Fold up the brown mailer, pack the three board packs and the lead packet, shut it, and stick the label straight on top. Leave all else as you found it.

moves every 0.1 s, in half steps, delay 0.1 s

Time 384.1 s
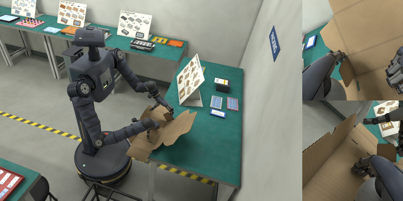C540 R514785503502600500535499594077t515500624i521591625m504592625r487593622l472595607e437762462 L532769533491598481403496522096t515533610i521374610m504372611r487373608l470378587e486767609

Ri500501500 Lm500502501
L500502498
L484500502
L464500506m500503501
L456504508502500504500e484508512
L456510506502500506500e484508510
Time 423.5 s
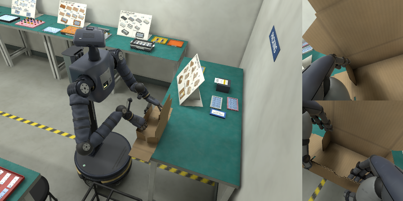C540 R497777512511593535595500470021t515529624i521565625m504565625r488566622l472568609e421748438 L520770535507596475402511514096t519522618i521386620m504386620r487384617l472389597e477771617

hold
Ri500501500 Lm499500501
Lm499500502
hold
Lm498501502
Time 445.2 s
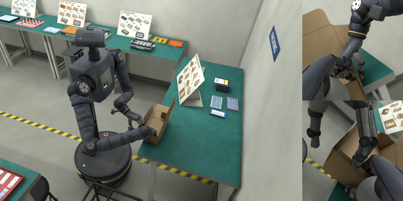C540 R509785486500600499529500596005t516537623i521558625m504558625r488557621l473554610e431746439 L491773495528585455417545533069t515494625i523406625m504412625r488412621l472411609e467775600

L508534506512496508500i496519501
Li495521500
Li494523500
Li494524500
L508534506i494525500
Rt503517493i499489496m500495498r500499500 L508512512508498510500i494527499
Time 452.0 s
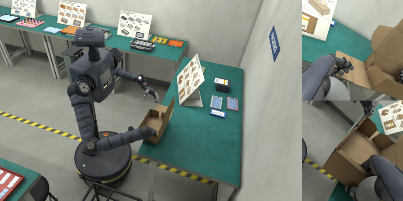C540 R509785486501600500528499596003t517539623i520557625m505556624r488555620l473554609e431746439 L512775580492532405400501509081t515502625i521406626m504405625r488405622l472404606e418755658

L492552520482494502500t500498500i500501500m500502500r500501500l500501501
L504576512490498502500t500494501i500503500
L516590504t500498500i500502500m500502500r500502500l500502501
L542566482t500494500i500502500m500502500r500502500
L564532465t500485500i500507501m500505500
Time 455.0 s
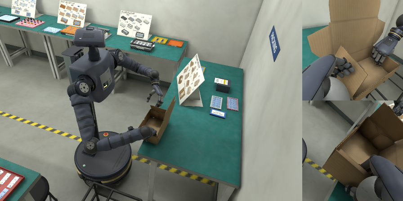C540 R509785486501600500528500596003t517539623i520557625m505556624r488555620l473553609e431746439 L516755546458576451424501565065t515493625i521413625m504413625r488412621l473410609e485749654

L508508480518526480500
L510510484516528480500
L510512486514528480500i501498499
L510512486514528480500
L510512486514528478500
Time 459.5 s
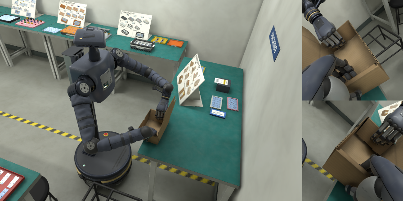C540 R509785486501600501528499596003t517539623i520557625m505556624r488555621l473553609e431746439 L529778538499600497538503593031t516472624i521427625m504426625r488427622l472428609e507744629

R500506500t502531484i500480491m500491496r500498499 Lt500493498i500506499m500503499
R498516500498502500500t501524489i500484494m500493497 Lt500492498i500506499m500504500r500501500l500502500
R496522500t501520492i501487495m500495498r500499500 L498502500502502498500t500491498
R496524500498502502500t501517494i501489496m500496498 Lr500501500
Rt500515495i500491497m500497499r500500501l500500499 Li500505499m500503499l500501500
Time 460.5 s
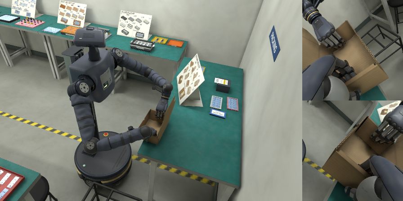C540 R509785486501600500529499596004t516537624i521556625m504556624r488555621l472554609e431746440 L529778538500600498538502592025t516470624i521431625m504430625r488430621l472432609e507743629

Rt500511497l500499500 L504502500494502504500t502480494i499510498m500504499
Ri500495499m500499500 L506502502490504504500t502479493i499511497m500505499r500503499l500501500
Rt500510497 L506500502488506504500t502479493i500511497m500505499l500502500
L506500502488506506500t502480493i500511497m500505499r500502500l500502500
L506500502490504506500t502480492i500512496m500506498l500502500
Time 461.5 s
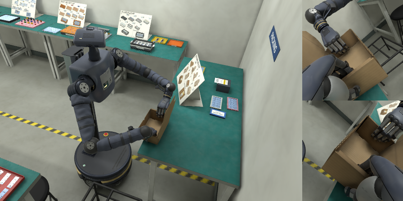C540 R509785486501600500530499596005t517536624i521555625m504556625r488555621l473554609e431747440 L530777540491598481543521588014t517463623i521433625m504434625r488434621l472436609e504746632

Lt502475489i500519494m500510496
hold
L502500498498500502500t502474488i499520493m500510496
L502500500490502504500t502473487m500511496r500503500
L502500500486500508500t502472486i499521492l501502500
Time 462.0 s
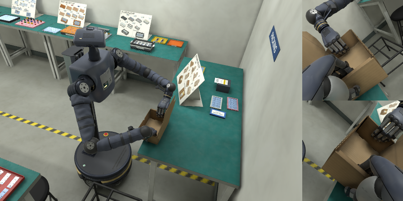C540 R509785486501600500530499596005t517536624i521555625m504556625r488555621l473554609e431747440 L530777540490597479543524587014t517463623i520434625m504434625r488435621l472436609e503746632

L504500500484500510500
L504502500482500508500t502471486i500522492m501511495r500505499
L502502500482500508500
L502502500486500508500t502471485r500504499l500503499
L500500496492500506500t502471485i498517493m500507498r500503499l500505499
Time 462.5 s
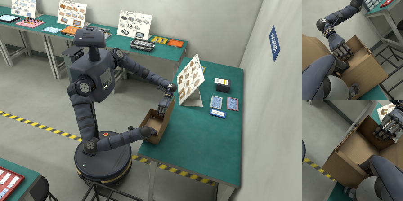C540 R509785486501600500530499596005t517535624i521555625m504556625r488554621l473554609e431747440 L531777541483592465541539582004t517459621i522440624m504440623r488439621l473436609e500750634

hold
L502500494498498502500
L502500494
L502500494502498500500
L500500492512498494500
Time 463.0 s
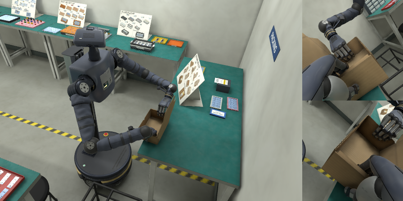C540 R509785486501600500530499596005t517536624i521555625m504556625r488554621l473554609e431747440 L531777541483592465541539583004t516459622i519440624m504440624r488439621l472437609e500750633

L498502490522498488500
L498504488528498486500
L498506488530500486500
L496510488530500484500
L496518488530498484500
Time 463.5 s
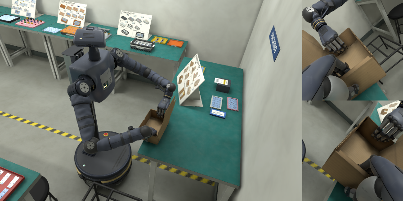C540 R509785486501600500530499596005t517536624i521555625m504556625r488554621l473554609e431746440 L531778540495599489544512589003t516459622i519441624m504441623r488440620l472441609e506745631

L496528488530500484500
L498532488528500488500
L498532490518500494500t504468482r500502500l500499500
hold
L500532494504500500500
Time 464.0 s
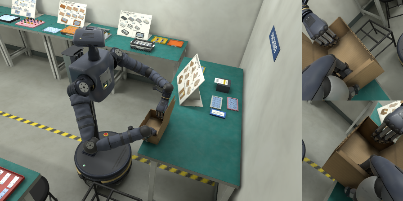C540 R509785486502600500530500596005t516536624i521555625m504556625r488554621l473554609e431746440 L530779540504600506544493590003t516460622i519442623m504442622r488442620l473441609e509742626

hold
hold
R498510498500500502500t500513496i500495498m500498499 L500512498502500502500t504470484i501514495m500504499r500502500
R504498498500500500500t501520493i499491497m500497499r500499499 L502496496500500500500t503474487i501511496m500503499r500501500
R520492480500498500500i499490496m500496498r500498499 L516490478500498500500t502477489i501510496m500502499
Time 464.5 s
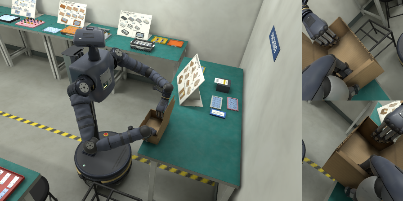C540 R509785486501600500530500595004t516536624i521556625m504556625r488554621l473554609e430747439 L531778540504600506544493590004t517460622i521441624m504441623r488442621l473440609e509742627

R540488460500496498500t501520492i499489496l500499500 L530488460500494500500t501479491i500509497
R555490447500494498500r500499500 L541492446500494500500t501481492m500502499
R559498441500492500500 L545500440500494498500t501483492i499509497
R555506447500492500500 L541510446500494498500t501483493i499508497
R544512458t501515495i500491497m500497499 L532514458500494498500t501484493
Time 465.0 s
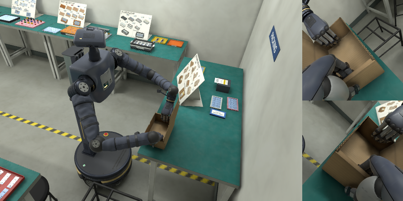C540 R521784474502600500525499597004t516537624i520556625m504556625r488554621l472553609e439743441 L540777528504600506540493591005t516460623i521441624m504441623r488442621l473440609e513740615

R526506478t500505499i500497499m500499500 L516508474r500501500
R508502494t500499500i500501500m500501500r500501500l500501500 L504502490t500488496i500506499m500501500
Rt500499500i500502500m500502500r500502500l500502500 Lt500496499i500502500r500501500
Rt500498500i500503500m500503500r500504500l500504500 L500502498500500500500t500499500i500500499m500501500r500500499
Rt500499499l500503500 L500502498i500500499m500500499
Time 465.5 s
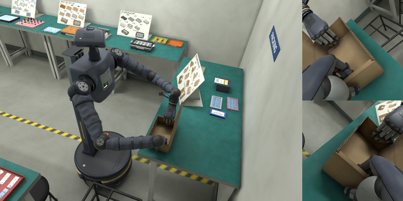C540 R526785470502600500524500597009t516533625i521558625m504558625r488557621l473555609e445741443 L543778524504600506538493592006t516462623i520441624m504441623r487442621l473440609e514739609

Ri500502500 Lt500498499
Ri500503500 Lr500500501
Rt500497500i499507501m500504500r500505500l500505500 Lt500501499i500497500m500497500r500497501l500497500
Rt499497500i500508501m500505500r500506500l501507500 Li500497501m500497501
Ri500508501l500507500 Lm500498501
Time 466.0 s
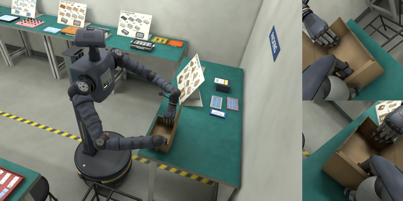C540 R526785470502600500524500597016t516531624i520562625m504562625r488562621l473561609e445741443 L543778524504600506538493592011t517464623i520438624m504438623r487439621l472438609e514739609

Rl500506500 Li500501500m500501500r500499500l500499500
Rt499499501i501505501 Li500503500
hold
Rm500501500
R500502500
Ri500502501
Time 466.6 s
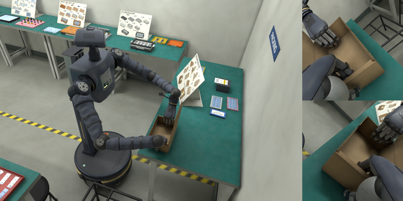C540 R526785469502600500524499597021t515529625i521566626m504565625r488564621l473567609e445741443 L543778524504600506538493592010t517464623i520440624m504439623r487439621l472437609e514739609

hold
Lt499499499
L498498500t499498499
Ri500501500
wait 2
R498462500t500498499i500504500m500503500r500504500l500503500 L498472502t500506501i500496500m500496501r500495500l500494500
R498422500t500496499i500506500m500504500r500505500l500504500 L498444504t500509501i500494500m500494501r500493500l500493500e514474508
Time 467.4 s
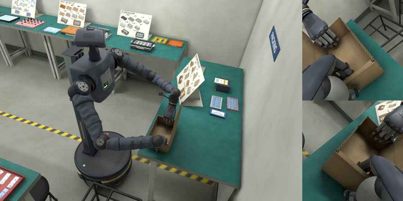C540 R526784470502600500524500597022t515529625i521566625m504565625r488564621l473567609e445740442 L543778524504600506538492592010t516464622i520440624m504439623r487438621l472437609e514738609

R498402500t500496500i500503500m500504500l500504500 L500432506t500511502i500493501m500493502r500493500l500493500
R492406502r500502500 L498438510500498500500i501494501m500495501l500496500
R464422502500510502500i500499500 L502458534500486500500t500506501i501494501m500495501r500495501l500495501
R432438501500520502500t500498500i500501500m500502500r500502500l499502500 L503482564498472502500
R416442499500526500500 L503492582498466502500t500510500i500490500m500490500r500490500l501492500
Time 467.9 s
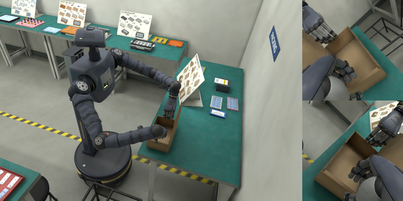C540 R521761470502600500529500596030t515524625i521570625m504569625r487570621l473572609e439734435 L543763529504600506531493595032t515477624i521429626m504430625r487429622l472426609e516734618

R414442501500526500500t500496500i500503500m500504500r500504500l500504500 L503490586498466502500t500503500i500497500m500497500r500498500l500498500
R414444501502526502500t500496500i500504500m500504500r500504500l500504500e418474459 L505492584498466502500t500509500i500491500m500491500r500492500l500491500
R416446501502526504500r500504500 L507494582498466502500t500503500i500498500m500497500r500498500l500496500
R418444501502526502500t500495500i500504500m500504500r500504500l500504500 L505494576496466500500t500510500i500490500m500490500r500490500l500490499
R416444501502526502500i500503500r500503500 L505494570496466500500t500503500i500498500m500498500r500497500l500498500
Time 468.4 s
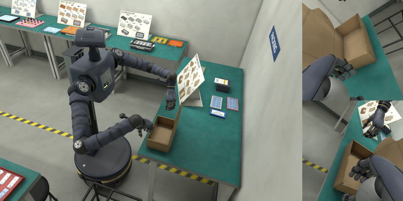C540 R499747470501600499550500587039t515520624i521574626m504574625r487575621l472576609e421730426 L544761550501600505502495600050t515486625i521420626m504420625r487420622l472417610e510734637

R416444499502526502500 L503498558498466500500t500510500i500491500m500491500r500491500l501496500
R422448499500524502500 L506502546498466500500t500504500i500497500m500497500r500497500l500497500
R452468500500514502500 L506502544498466500500t500511500i500489500m500489500r500489500l500490497
L506500548498466500500t500516499i500487500m500484500r500485500l499487494
L507500554498466500500t500516498i500484498m500483500r500483499l500490495
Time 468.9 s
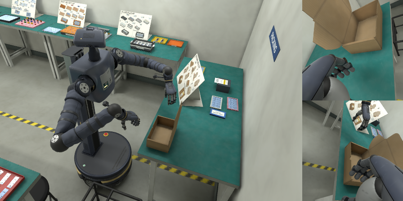C540 R479733470501600499567500574046t515516624i521577626m504577625r487577621l473579609e399716420 L545760567500600501467499594077t515499625i521407626m504408626r487407622l472406608e499731656

L507498552498468500500r500490499l500493496
R500500500 L504498534498480500500l499494497
Ll499494497
L500500500
hold
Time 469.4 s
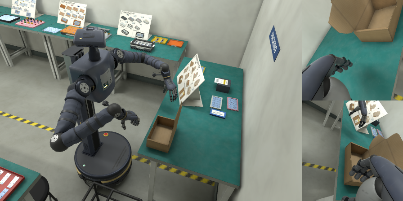C540 R479733470500600500567500574046t515516624i521577626m504577625r487577621l473579609e400716420 L546760576500600500450500586096t515512623i521394624m504394625r487394621l472397603e494728663

hold
hold
R498498500
R496498498
hold
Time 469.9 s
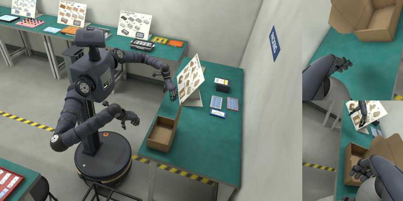C540 R479733470500600500567500574046t515516624i521577626m504577625r487577621l473579609e399716420 L546760575500600500450500586096t515512623i521394624m504394625r487394621l472396602e494728663

hold
hold
R500496500 L500496500e502490502
R500486500e500484500 L500486500e502480502
R500472500e500468500 L500472500e500470500
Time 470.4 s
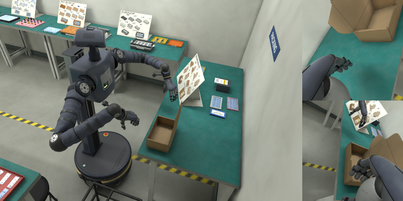C540 R479733469500600500567500574046t515516624i521577626m504577625r487577621l473579609e399716420 L546760575500600500450500586096t515512623i521394624m504394625r487394621l472396602e494727663

R500458500e500460500 L498458500e500460500
R500448502e504456500 L498448500e502454500
R500446502e504456500 L500448500e502454500
R500452500e502456500 L502452500e502456500
R500460500e498460500 L500460500e500460500
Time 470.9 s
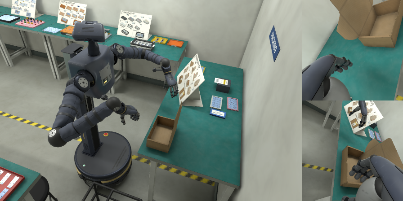C540 R479720470500600500567500574046t515516624i521577626m504577625r487577621l473579609e400703420 L546747575500600500450500586096t515512623i521394624m504394625r487394621l472396602e495714663

R500460500e498460500 L500460500e500460500
R500458500e500458500 L500458500e500458500
R500458500e498458500 L500458500e500458500
R500460500e498458500 L500460500e500458500
R500462500e498458500 L500462500e500458500
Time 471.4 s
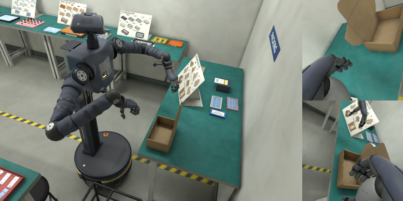C540 R479709470500600500567500574046t515516624i521577626m504577625r487577621l473579609e400691420 L547736575500600500450500586096t515512623i521394624m504394625r487394621l472396602e495703663

R500470500e494460500 L500470502e498462500
R500482500e494474500 L500484502e498476500
L500494500
R500500500
hold
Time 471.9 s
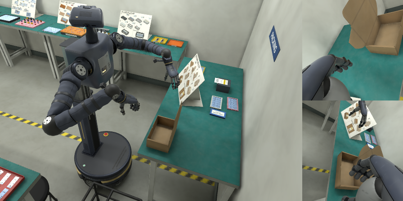C540 R479703470500600500567500574046t515516624i521577626m504577625r487577621l473579609e399686420 L546731576500600500450500586096t515512623i521394624m504394625r487394621l472396602e494698663

hold
hold
B500500502
B501500506
B501500513
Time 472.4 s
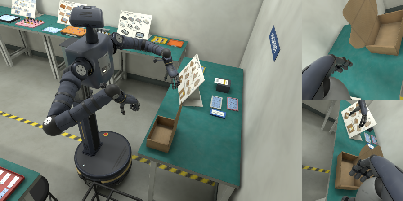C540 R480703470500600500567500575046t515516624i521577626m504577625r487577621l473579609e399686420 L546730576500600500449500586096t515512623i521394624m504394625r487394621l472396602e494698663

B502500520
L500500502 B503500526
B503500532
L500500502 B504500538
R500500502 B505500544
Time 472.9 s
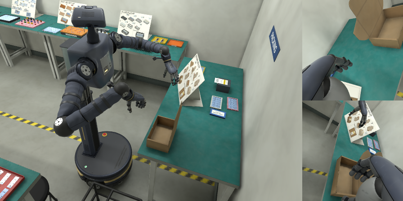C540 R490703478500600500558500581046t515516624i521577626m504577625r487577621l473579609e416686419 L545730590500600500440500580096t515512623i521394624m504394625r487394621l472396602e484698672

B505500549
L500502502 B505500555
B506500559
R500498502 B507500564
B507500568
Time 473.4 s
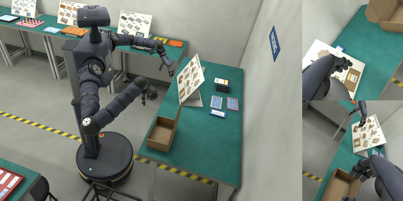C540 R509703496500600500540500592046t515516624i521577626m504577625r487577621l473579609e449686424 L538730618500600500425500566096t515512623i521394624m504394625r487394621l472396602e461697685

B507501572
B508501574
L498498502 B508501577
B508501580
B509501582
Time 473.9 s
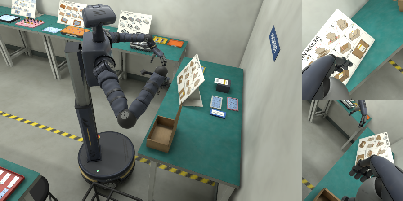C540 R527703527500600500512500599046t515516624i521577626m504577625r487577621l473579609e490686440 L520730652500600500409500542096t515512623i521394624m504394625r487394621l472396602e427697694

B509501583
B509501584
B509501585
L498500500 B509501585
B508501584
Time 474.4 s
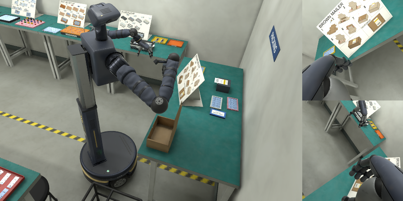C540 R536703565500600500480500598046t515516624i521577626m504577625r487577621l473579609e528686471 L490730682500600500401500511096t515512623i521394624m504394625r487394621l472396602e388697692

B508501583
B508501581
B508501579
B508501577
B508501574
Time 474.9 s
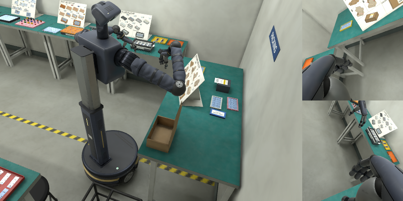C540 R532703603500600500451500587046t515516624i521577626m504577625r487577621l473579609e554686511 L453730700500600500402500480096t515512623i521394624m504394625r487394621l472396602e353697679

B507501570
B507501566
B507501562
B506501558
L502500500 B505501553
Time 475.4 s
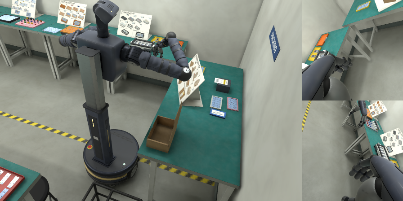C540 R521703631500600500431500573046t515516624i521577626m504577625r487577621l473579609e565686548 L421731706500600500410500457096t515512623i521394624m504394625r487394621l472396602e329697661

B504501548
B504500542
B504500536
R502500498 L502500500 B503500531
B502500525
